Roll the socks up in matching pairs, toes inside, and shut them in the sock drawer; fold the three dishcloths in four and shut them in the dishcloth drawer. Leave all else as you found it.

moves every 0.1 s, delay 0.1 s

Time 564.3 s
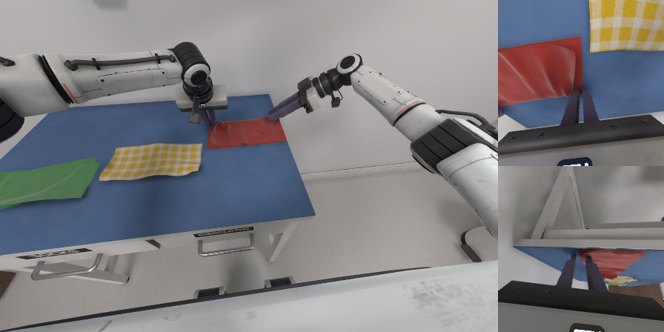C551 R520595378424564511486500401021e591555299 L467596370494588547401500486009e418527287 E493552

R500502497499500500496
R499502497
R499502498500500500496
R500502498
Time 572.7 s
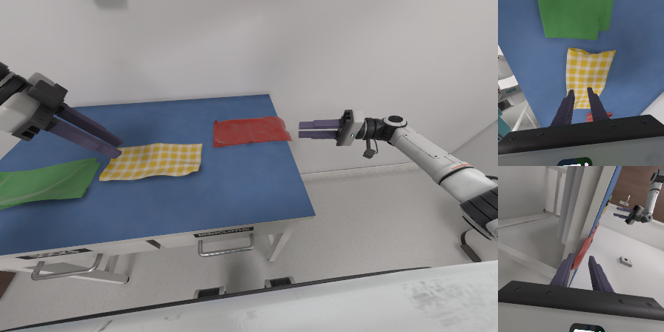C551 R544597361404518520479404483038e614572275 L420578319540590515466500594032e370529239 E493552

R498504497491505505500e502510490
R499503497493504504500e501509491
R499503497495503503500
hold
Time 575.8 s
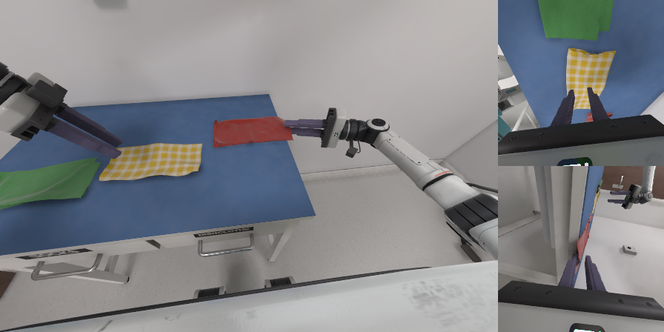C551 R532595364404513525486401498020e610578274 L420578319540590515466500594032e370529239 E493552

R500504500500500500495
R501504500
R501504500500500500497
R500503500
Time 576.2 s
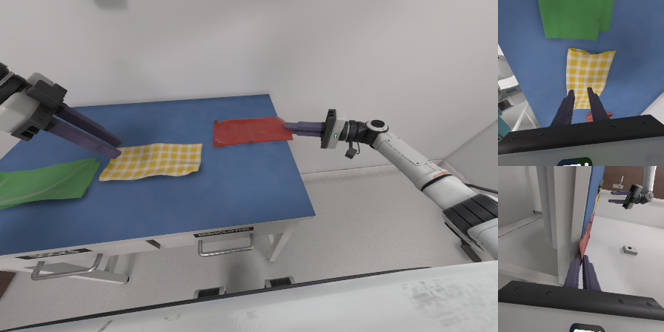C551 R532597364404513525486401498008e610578274 L420578319540590515466500594032e370529239 E493552

R500501500500500500497
hold
hold
R500500500500500500504
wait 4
R499496500500500497500
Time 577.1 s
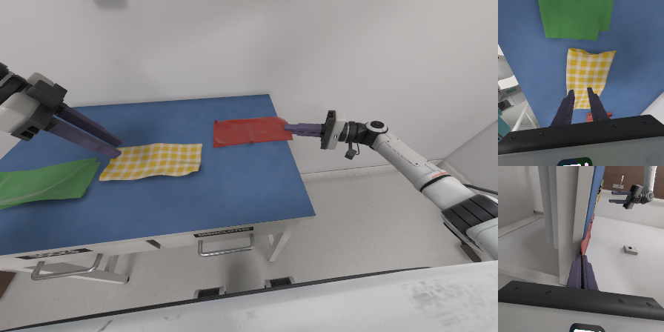C551 R532597364404513525486401498003e609578274 L420578319540590515466500594032e370529239 E493552

R498491500501500493500
R498489499501500490500
R498488499501500489500
R497488500502500488500
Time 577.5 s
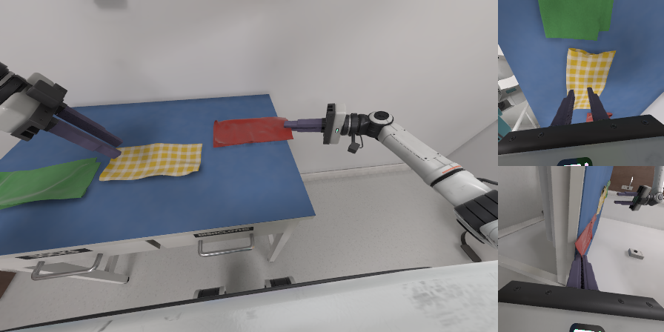C551 R531594364406524525475403497003e612574274 L420578319540590515466500594032e370529239 E493552

R496488500502500488500
R494488499501500488500
R493488499501500487500
R492487498502500487500
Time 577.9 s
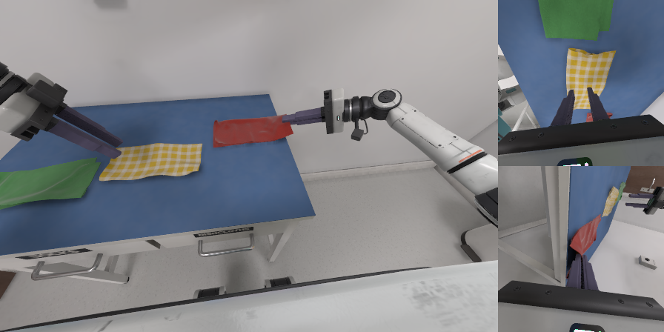C551 R529588364412540526457410495003e616566276 L420578319540591515466500594032e369529239 E493552

R492487498502500487500
R490488498502500486500
R488488498502499485500
R487487498502499484500e491478517
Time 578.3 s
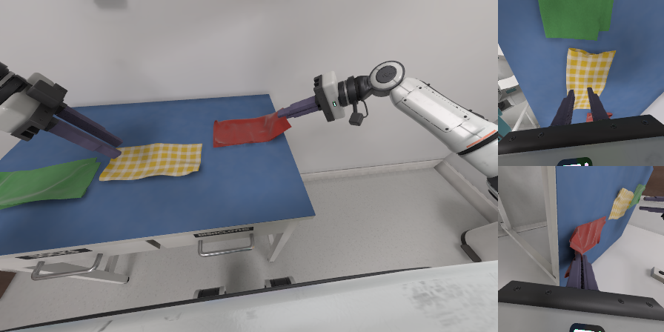C551 R525582363423557528439421492003e616558280 L420578319540591515466500594032e370529239 E493552

R486488498502500484500e488477519
R485489498502500484500
R485491498502500484500
R484493498502500485500
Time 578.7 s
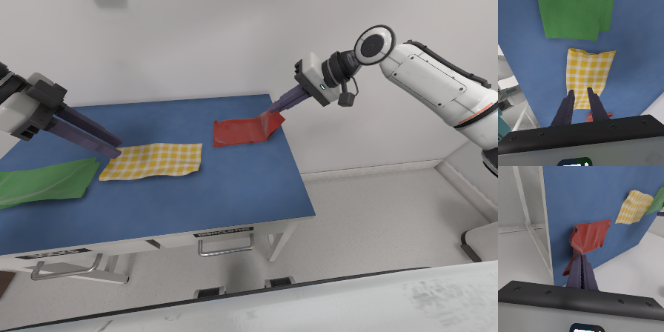C551 R519577362439573529422439489003e611549288 L420578319540591515466500594032e370529239 E493552

R483494498502500485500
R483495498502500485500
R482496497502500486500
R483496498502501487500
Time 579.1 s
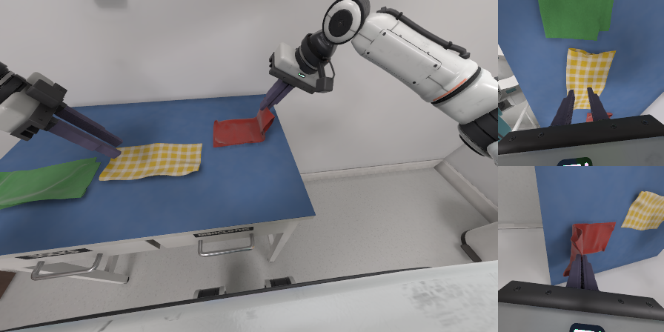C551 R512575361455583531411456488003e600541297 L420578319540591515466500594032e370529239 E493552

R485496498502501487500
R487497498501500489500
R490498499501500493500
R494499499501499496500
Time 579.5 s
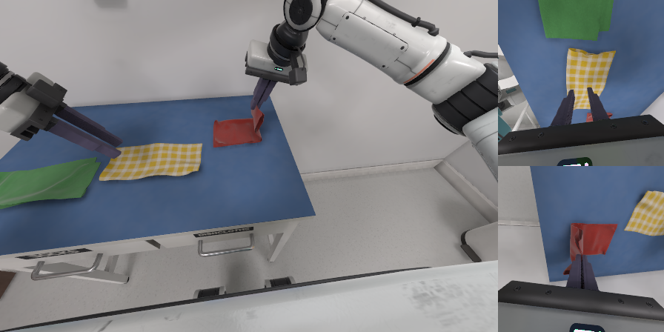C551 R505573360473590534404476488003e587535303 L420578319540591515466500594032e370529239 E493552

hold
R500500500500500500500
hold
hold
hold
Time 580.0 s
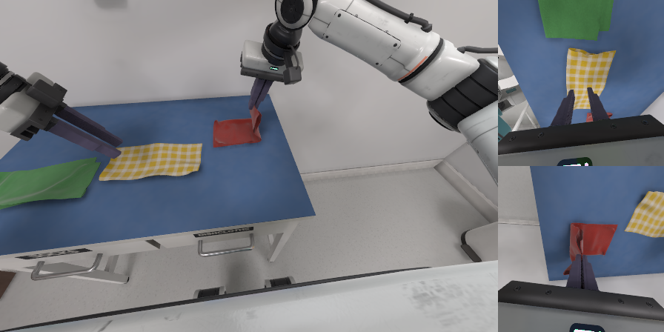C551 R504573360475590535403478487003e585534303 L420578319540590515466500594032e370529239 E493552

hold
R494501499501500496500
R488503498501500492500
R483503498502500489500
R481503498503500488500
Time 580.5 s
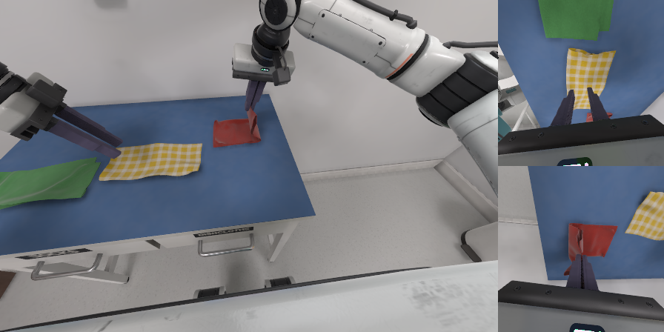C551 R501574359480591535402484487003e580532305 L420578319540591515466500594032e370529239 E493552

R481504497503500488500
R481504497503501489500e463487502
R482506498502500490500e466490500
R483507498501500491500
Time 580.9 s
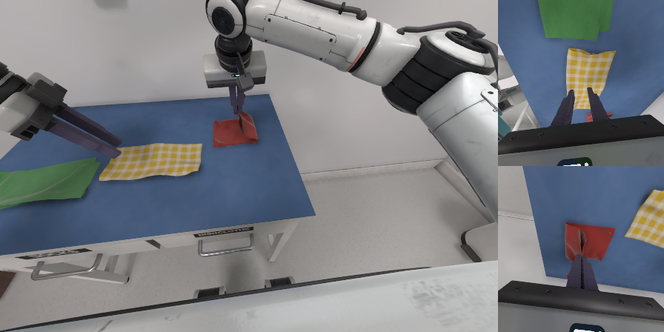C551 R491576358499592539401504487003e564528306 L420578319540591515466500594032e370529239 E493552

R484510498501500492500
R484511498502500492500
R485513497501500493500
R486513497501500494500
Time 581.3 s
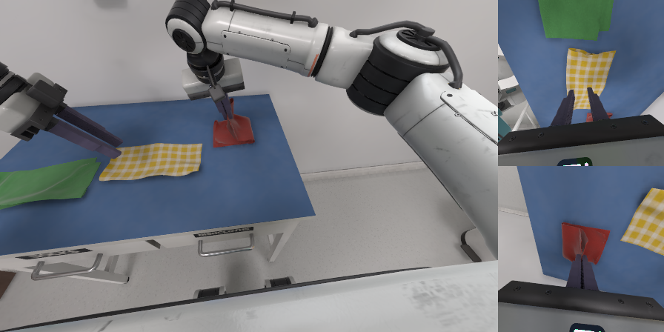C551 R485580357509591541402515487003e549527305 L420578319540591515466500594032e370529239 E493552

R486515498501500494500
R486517498501499495500
R487517499501499496500
R489515499501500497500
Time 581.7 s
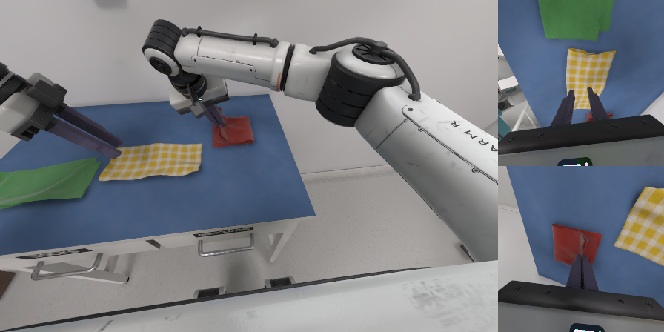C551 R478588356518589542404525487003e538530302 L420578319540591515466500594032e370529239 E493552

R492512499
R495509499
R497507499
R498506500
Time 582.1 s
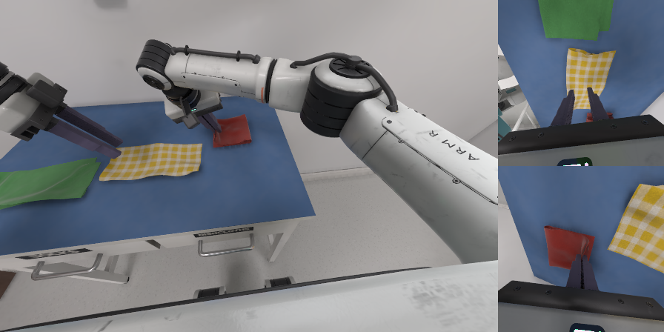C551 R475593355520588542405527488003e532533300 L420578319540591515466500594032e369529239 E493552

R498503500
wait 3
R500500500500500500510
R500500500500500500505
R500499500500500500507
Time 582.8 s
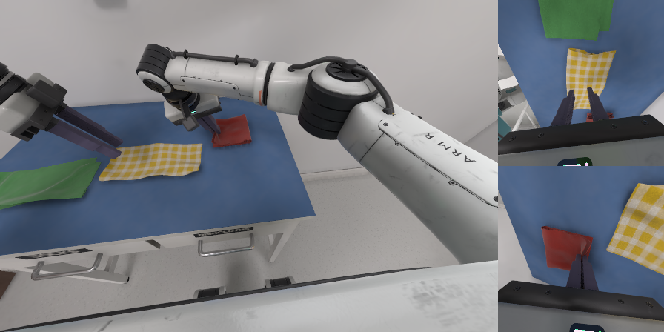C551 R474594355520588542405527488003e531534300 L420578319540590515466500594032e370529239 E493552

hold
hold
hold
R500500500500500500504
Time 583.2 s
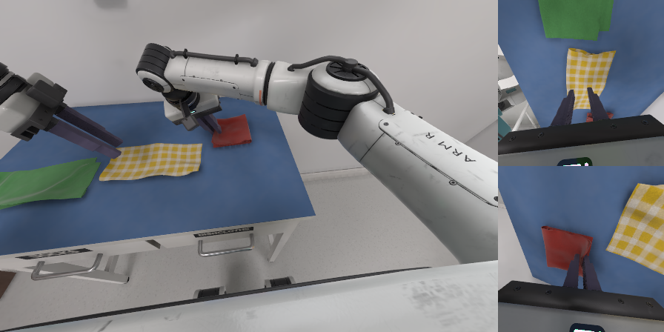C551 R474594355520588542405527487009e531534300 L420578319540590515466500594032e370529239 E493552

R500499500
R497499499
R493499499499500502500
R491500498499500505500
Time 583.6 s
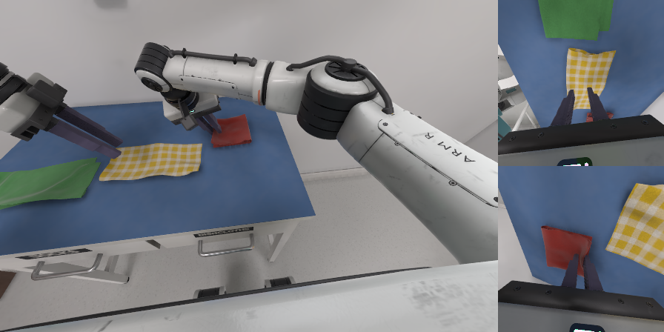C551 R473593355519589542405527487013e531534300 L420578319540590515466500594032e370529239 E493552

R492500498499500506500
R495497499499500506505
R497492499500500506500
R501488500500500505508
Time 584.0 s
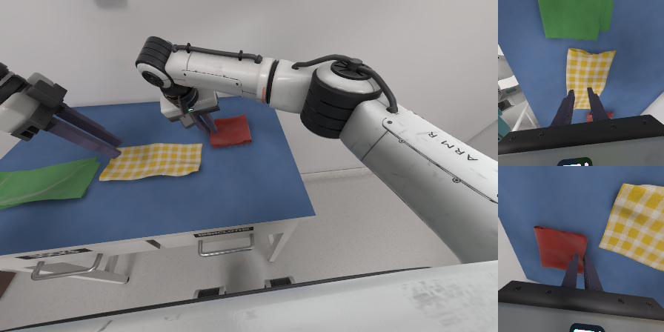C551 R470592354511591541402518487013e533534301 L420578319540590515466500594032e370529239 E493552

R503485500499500504500e512491504
R505486500499500504504e516492504
R509489501499500504500e518495505
R516491504498500504504e523496506
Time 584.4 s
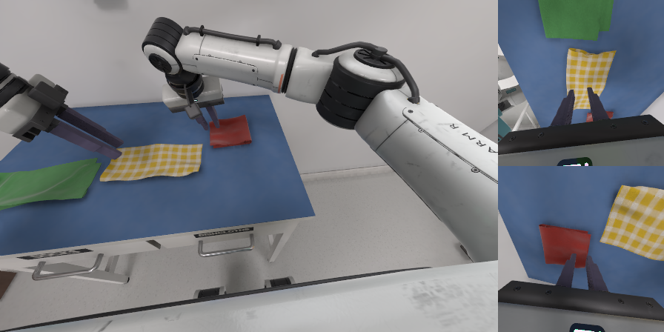C551 R472587354505591540401511487025e539531303 L420579319540591515466500594032e369529239 E493552

R523491505498500504500
R526494505499500504503
R527496505499500503500
R527498505499500502500
